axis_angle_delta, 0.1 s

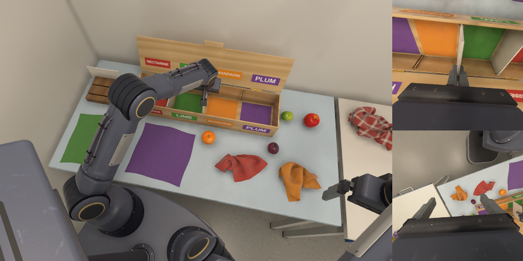R 305 -418 472, 0 0 -100, 0 100 0, 110. L 645 82 155, 31 8 -95, -26 97 0, 3. Base. Camera 92 -141 1003, 39 19 -90, 44 -90 0

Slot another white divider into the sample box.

right position: 0.0 0.0 0.0; rotation: -0.68 -0.73 -0.01 0.1
left position: -0.1 0.1 -0.6; gripper: 0.0
base: 0.0 0.0 0.0
